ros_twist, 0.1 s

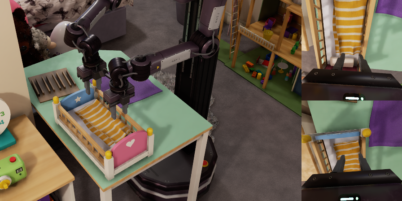R 450 -23 900, 0 1 -100, -100 -2 0, 40. L 449 156 900, 0 0 -100, -100 -2 0, 40. Base. Camera 1088 1102 1964, -48 -58 -66, -79 62 4

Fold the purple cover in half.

right_twist: {linear: {x: 0.000, y: 0.000, z: 0.000}, angular: {x: 0.00, y: 0.00, z: 0.00}}
right_gripper: {position: 0.040}
left_twist: {linear: {x: 0.000, y: 0.000, z: 0.000}, angular: {x: 0.00, y: 0.00, z: 0.00}}
left_gripper: {position: 0.040}
cmd_vel: {linear: {x: 0.000, y: 0.000}, angular: {z: 0.00}}
